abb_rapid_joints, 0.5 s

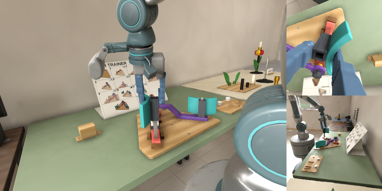R joints -36 -13 138 -18 45 65, 323 144 165, 27 -7 -96, 30 95 1, 42. Torso joints 20. Base. Camera -110 261 321, 93 -24 -29, -27 -96 -7
MoveAbsJ [-35.8,-12.7,138.4,-17.9,45.2,65.0], vmax, fine, tool0;
g_MoveTo 42.5;
Set_torso [19.5];
Set_base [0.0,0.0,0.0];

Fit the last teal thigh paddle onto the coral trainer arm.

MoveAbsJ [-35.8,-9.2,141.8,-20.4,38.8,68.3], vmax, fine, tool0;
g_MoveTo 32.7;
Set_base [0.0,0.2,0.0];
